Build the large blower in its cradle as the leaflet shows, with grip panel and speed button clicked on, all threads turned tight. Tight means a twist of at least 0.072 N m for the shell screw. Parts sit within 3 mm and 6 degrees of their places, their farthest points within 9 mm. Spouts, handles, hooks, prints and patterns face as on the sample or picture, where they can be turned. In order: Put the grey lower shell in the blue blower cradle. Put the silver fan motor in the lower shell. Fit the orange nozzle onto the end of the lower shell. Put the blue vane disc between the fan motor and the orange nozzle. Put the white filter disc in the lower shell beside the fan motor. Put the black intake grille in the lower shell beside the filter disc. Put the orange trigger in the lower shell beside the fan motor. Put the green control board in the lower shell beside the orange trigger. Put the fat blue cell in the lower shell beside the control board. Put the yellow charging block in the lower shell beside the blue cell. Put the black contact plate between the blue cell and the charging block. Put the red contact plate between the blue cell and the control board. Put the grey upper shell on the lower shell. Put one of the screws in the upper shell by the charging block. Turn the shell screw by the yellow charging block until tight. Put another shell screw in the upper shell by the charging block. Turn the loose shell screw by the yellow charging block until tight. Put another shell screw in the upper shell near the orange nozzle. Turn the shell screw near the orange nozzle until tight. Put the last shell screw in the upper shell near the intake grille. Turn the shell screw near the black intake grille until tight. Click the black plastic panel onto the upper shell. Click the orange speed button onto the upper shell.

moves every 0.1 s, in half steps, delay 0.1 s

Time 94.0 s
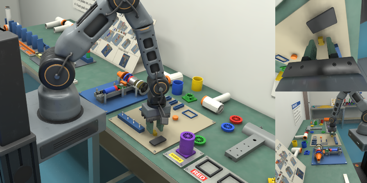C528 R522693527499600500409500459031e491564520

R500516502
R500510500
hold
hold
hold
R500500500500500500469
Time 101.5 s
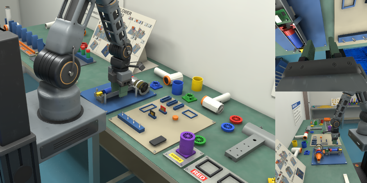C528 R489681574498600500563501423042e464556543

R597500459
R595500459
R593502459498498498500
R585512464
R570522471
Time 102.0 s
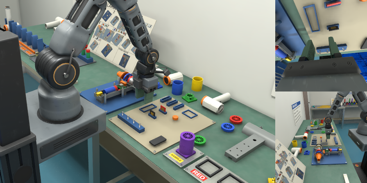C528 R515681563499600500564501423042e477559537

R546530481
R523530492
R508520497
hold
hold
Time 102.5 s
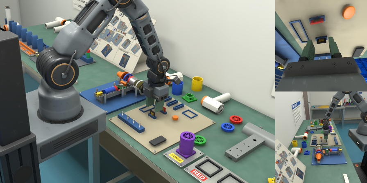C528 R523688560499600500564501423042e486565537

hold
R500510502
R498520502
R498524500
R500520500
R502512500
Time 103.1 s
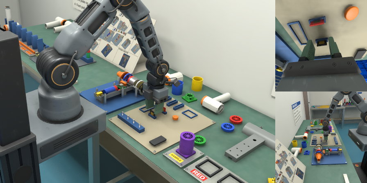C528 R523691560499600500564500423042e487567538

R500504500
hold
hold
R500500500500500500460
R500500500500500500460
R500500500500500500460
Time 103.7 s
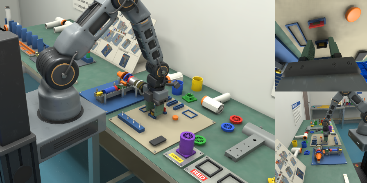C528 R523693560499600500564500423042e488568539

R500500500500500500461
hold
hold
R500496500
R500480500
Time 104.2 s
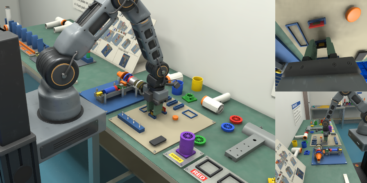C528 R523693560499600500564500423029e488568539

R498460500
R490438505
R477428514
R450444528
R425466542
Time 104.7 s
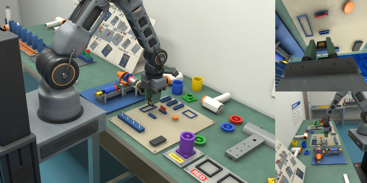C528 R519679562500600500564500423030e480560535

R412486552
R408496553
R408500553
R408502553
R408502553
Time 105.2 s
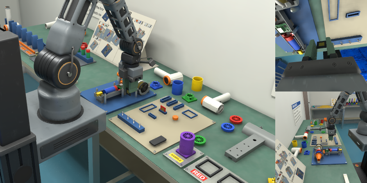C528 R495676575500600499564499423029e466555539

R410502551
R416508548
R427514543
R450524530
R475528516
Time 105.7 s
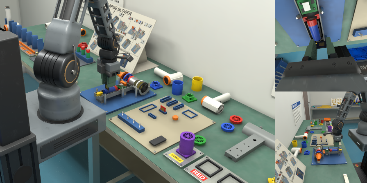C528 R473678587500600499564499423029e456555546

R492520505
hold
hold
R500500500
hold
R500504500
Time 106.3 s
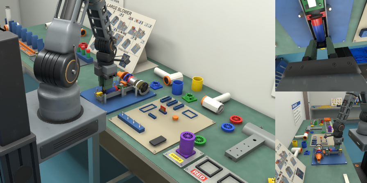C528 R471681588500600499564500423029e456557550

R500510500
R500510500
R500508500
hold
hold
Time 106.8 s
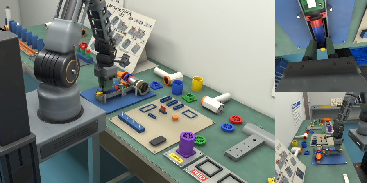C528 R471683588500600499564500423029e456558551

hold
R500510500
R500518500
R500520500
R500514500
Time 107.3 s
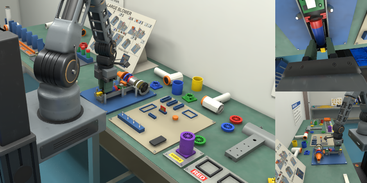C528 R471685588500600499564500423029e457559553

R500510500
hold
hold
R500502500
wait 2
R500502500500500502510
R500502500500500502506
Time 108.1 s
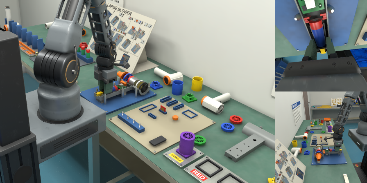C528 R471686588499600499564500423029e457560554

hold
hold
hold
hold
hold
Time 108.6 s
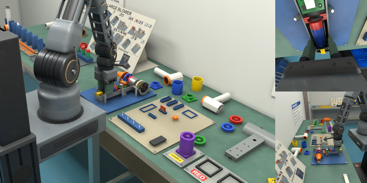C528 R471686588499600499564500423039e458560554

hold
R500492500
R500482500
R500476500
R500476500
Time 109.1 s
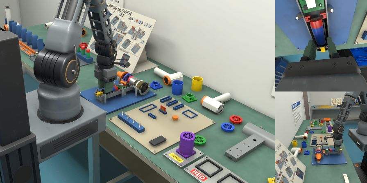C528 R471684588499600499564500423035e457559553

R500482500
hold
hold
hold
R519500493500500500507
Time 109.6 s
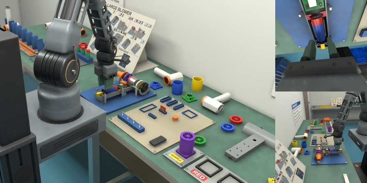C528 R471681589499600499564500423035e456557550

R537500485
R556500478
R568500473
R581500468
R587500464500500498500
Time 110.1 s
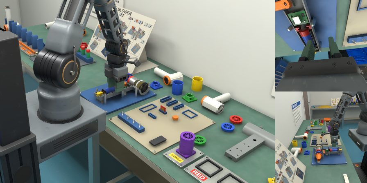C528 R484681584498600500564501423042e462557548

R589500463
R589500465
R591500465
R591500465
R591500465
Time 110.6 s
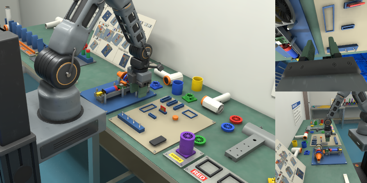C528 R509681574499600500564501423042e474560543

R587502464
R576512470
R562522475
R539530485
R517530493
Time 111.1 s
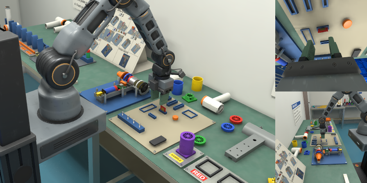C528 R529684566499600500564501423042e485566539

R504518498
hold
R500500500
hold
R500502502
R500510500
R500520500
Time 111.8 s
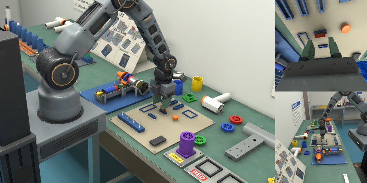C528 R530688566499600500564501423042e489569540

R500522500
R500520500
hold
R500504500
hold
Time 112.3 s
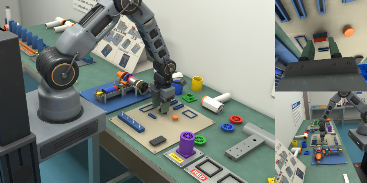C528 R530693566499600500564501423042e491572541

hold
R500500500500500498460
R500500500500500498460
R500498500500500500460
hold
R500500500500500500467
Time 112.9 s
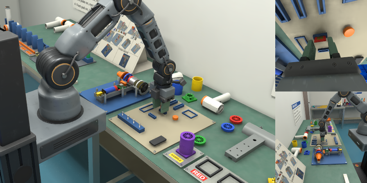C528 R530693566500600500564500423033e491572541

hold
R500498500
R500480500
R498460500
R490438505
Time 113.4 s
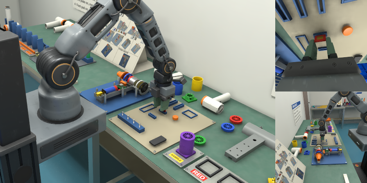C528 R530690566500600500564500423029e490570541

R479430514
R454444531
R428466545
R414484554
R412494556
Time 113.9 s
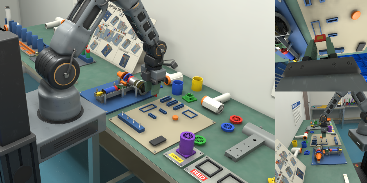C528 R518676573500600500564500423029e478560539

R412500556
R410502555
R410502555
R412502556
R420506552
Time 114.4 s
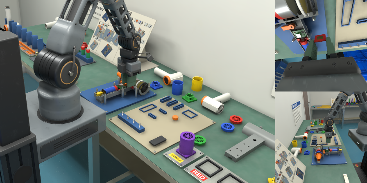C528 R493676588500600499564499423029e466558545

R430514545
R454524531
R477528516
R492518505
R498508500
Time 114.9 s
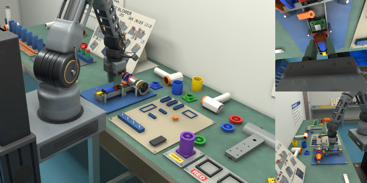C528 R480681596500600499564500423029e460560553

hold
hold
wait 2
R500502502
R502508502
R502510500
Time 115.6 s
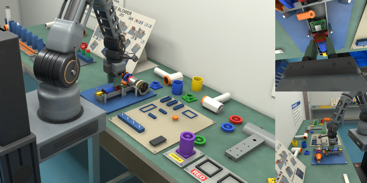C528 R480681596500600500564500423029e460561553

R500508500
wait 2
R500502500
R500500498
R500502498
R500504500
hold
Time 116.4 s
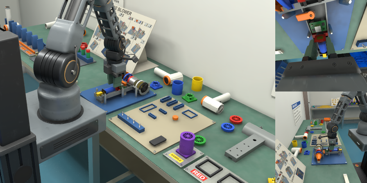C528 R480682596500600500564500423029e461561554

hold
R498502500
R498500500
hold
R500504500
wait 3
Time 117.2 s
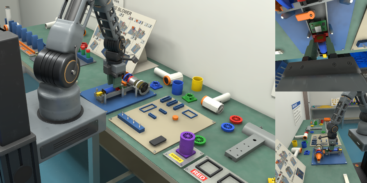C528 R480683596500600500564500423029e461561555

R500510500
R500518500
R500518500
R500516500
R500512500
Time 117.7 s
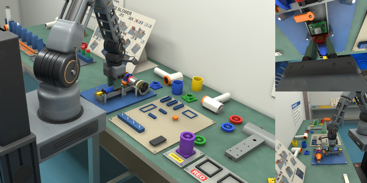C528 R480685596500600500564500423029e461563556

hold
R500504500
R500502500
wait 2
R500500500500500500510
R500500500500500500506
hold
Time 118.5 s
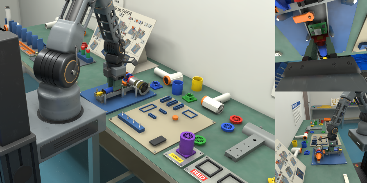C528 R480686596500600500564500423029e462563556

hold
hold
hold
R500494500
R500484500
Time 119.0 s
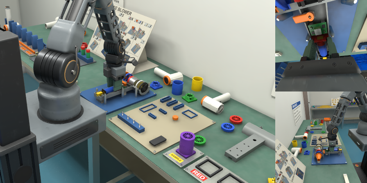C528 R480686596500600500564500423035e462563556

R500476500
R500476500
R500482500
R500492498
hold
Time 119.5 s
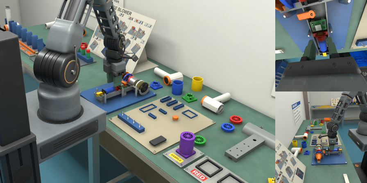C528 R480681596500600500564500423035e460560553

hold
hold
R502480500500500500533
R504458498
R517444485
R536442473502500498500
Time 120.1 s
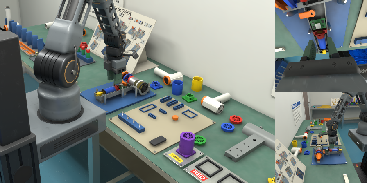C528 R480676596500600500564500423035e459558550

R559458456504500496500
R576482444504500494500
R583496440505500492500
R585500438505500492500
R585500438505500492500
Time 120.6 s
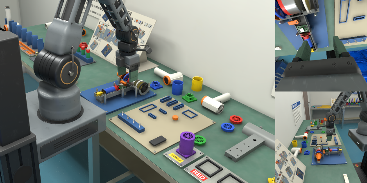C528 R497667584504600504564501423068e461553538

R585500438505500492500
R585500438505500492500
R585500438505500492500
R585502438505500492500
R585502438505500492500
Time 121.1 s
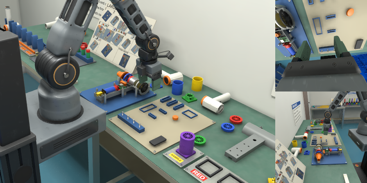C528 R520667568510599509564501423068e470553531

R587500438505500492500
R585500438504500494500
R585500438504500494500
R585502438505500492500
R585500438505500492500
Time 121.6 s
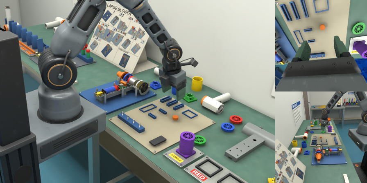C528 R543667551515598514564501423068e480557524

R583500438505500492500
R585500438505500492500
R585500438505500492500
R583500438505500492500
R583500438507502492500
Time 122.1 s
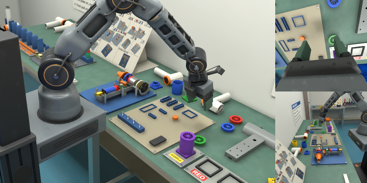C528 R566667535521596519565501424068e492564517

R583498438506502494500
R583498438504500494500
R583500438505500492500
R581506440505500492500
R570526447504500494500
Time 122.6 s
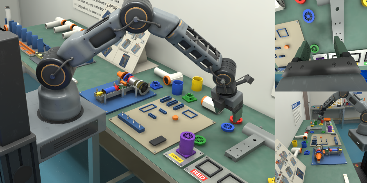C528 R589667518527593524564502423068e503577508

R555550458502500494500
R532568476
R513574491
R504562500
R500544502
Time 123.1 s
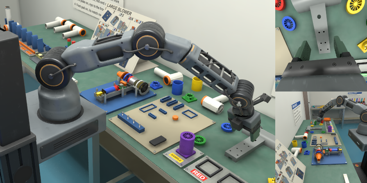C528 R602681508530592526565501424068e513595502

R500522500
hold
hold
R498500502
hold
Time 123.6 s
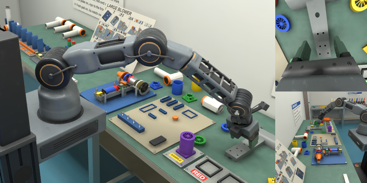C528 R602687508530592526564501424068e514598502

R500502500
R502512500502500500500
R502524500
R500534500
R500536500
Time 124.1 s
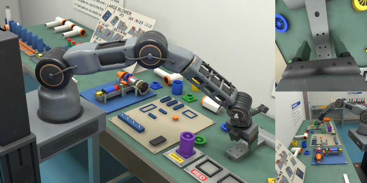C528 R602691509530592527565502424068e515600502

R500534500
R500526500
R498514500
hold
R500500500
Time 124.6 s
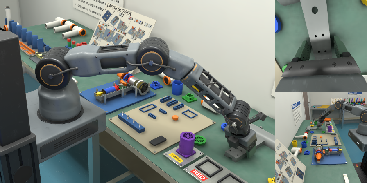C528 R602697509530592527565502424068e516606502

hold
R500500500500500500493
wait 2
R500500500500500500493
hold
R500500500500500500493
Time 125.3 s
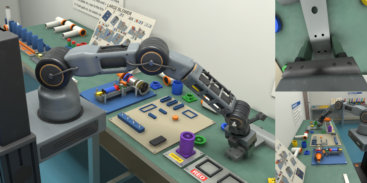C528 R602697509530592527565502424055e516606502

hold
R500500500500500500493
hold
R500500500500500500493
R500496500
R500478502
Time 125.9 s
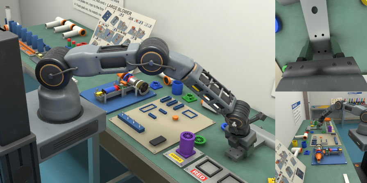C528 R602697509530592527565502424050e516606502

R500456502
R500432500
R500414500
R494402506
R483400513
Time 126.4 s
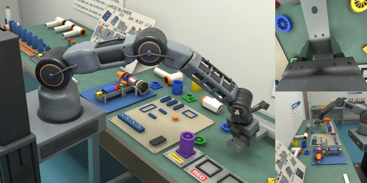C528 R602684509530592527564502424050e513596502

R458424531
R430454549
R415480558
R411494562500500500500
R411500562
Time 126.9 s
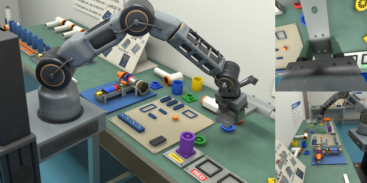C528 R588666518530591527564501423050e502575507

R411500562
R409500561
R409500563
R409500563
R411500562
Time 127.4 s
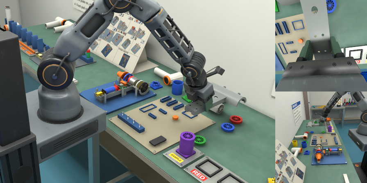C528 R563666535530592526564501423050e488561515

R411500560
R411500562
R411500562
R411498562
R411498562
